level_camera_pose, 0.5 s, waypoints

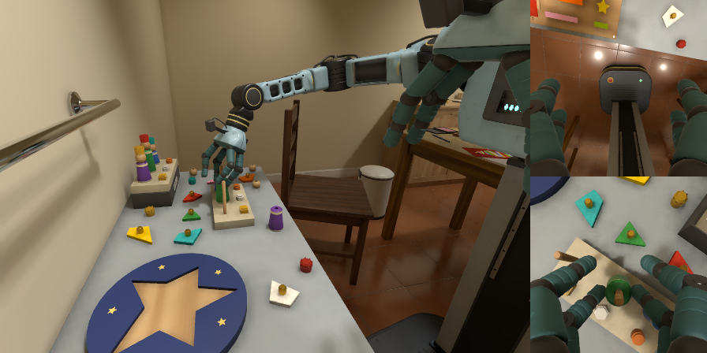R -119 270 625, -33 87 -37, -74 0 67, 42, tips 19 -29 131, 19 29 131, -19 21 134, -19 -21 133. L 189 72 238, 0 100 0, -39 0 92, 112, tips 19 66 131, 19 -66 131, -19 -66 131, -19 66 131. Base. Camera 368, 1 39 92, 100 -2 0
R470567406467587463426500567042t500500500i500500500m500500500r500500500 L547518310500600500461500592112t500500500i500500500m500500500r500500500 B500500500

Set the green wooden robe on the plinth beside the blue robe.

R470561406467587463426500567044t500499500m500507499r500492499
